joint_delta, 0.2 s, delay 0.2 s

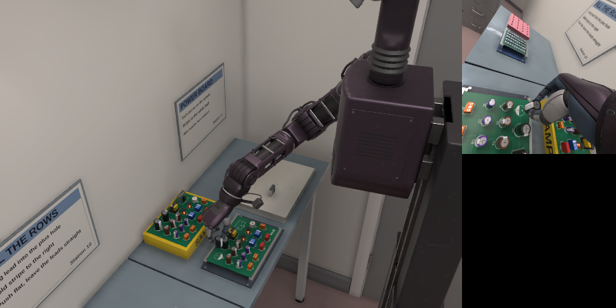R joints 32 31 -71 101 31 -48 16, 404 6 890, -1 0 -100, 61 79 -1, 9, tips 13 24 104, 13 53 105, 6 38 53, -8 35 47, -18 34 43. Torso joints 838. Base. Camera 63 790 1792, 29 -76 -59, -94 -33 -3

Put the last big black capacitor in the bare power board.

R486479493447488539487491t501510498i502491497m500500500r500500500l500500500 B500500500
